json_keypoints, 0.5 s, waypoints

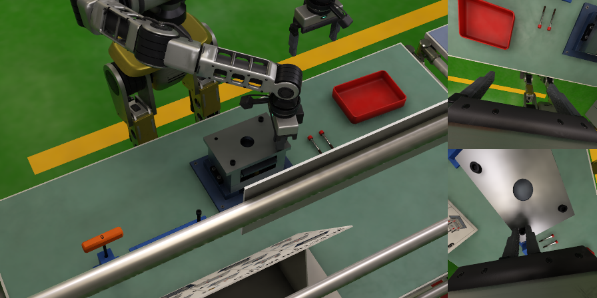R 539 -3 1067, 0 0 -100, -90 43 0, 14. L 370 224 1131, 0 0 -100, -11 -99 0, 110. Base. Camera 1295 -699 2374, -49 35 -80, 56 83 2
{"right": {"points": [539.8, -3.0, 1187.4, 554.9, -10.4, 1067.3, 524.0, 4.3, 1067.4]}, "left": {"points": [370.4, 224.0, 1251.3, 363.5, 159.4, 1131.4, 377.4, 288.4, 1131.3]}, "base": [0.0, 0.0, 0.000]}

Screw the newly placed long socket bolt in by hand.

{"right": {"points": [540.8, -4.0, 1187.6, 559.5, 4.8, 1067.6, 521.7, -12.9, 1067.7]}, "left": {"points": [370.7, 223.7, 1251.3, 363.7, 159.0, 1131.4, 377.6, 288.3, 1131.3]}}
